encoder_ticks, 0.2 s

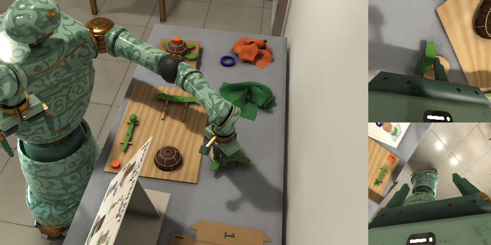R joints 145 44 -87 114 -102 131 -153, 431 -180 234, 0 0 -100, 0 -100 0, 110. L joints 106 18 -69 37 115 -125 -36, 724 256 37, -1 1 -100, -99 12 1, 22. Torso joints 138. Base. Camera 1206 -338 1047, -50 45 -74, 68 74 0
3703,2554,1057,3346,890,3537,311,110,3258,2252,1263,2473,3358,628,1638,22,138,0,0,2048

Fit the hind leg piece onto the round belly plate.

3703,2553,1057,3347,890,3537,311,110,3255,2261,1263,2490,3363,624,1648,0,138,0,0,2048
